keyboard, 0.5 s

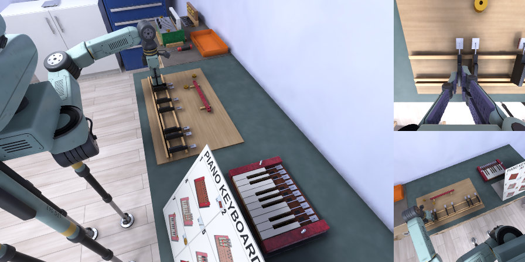R -230 580 900, 0 100 0, 28 0 -96, 8. Base. Camera 641, -3 73 68, 100 4 0

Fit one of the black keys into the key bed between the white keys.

> d12 r59 s18 x8
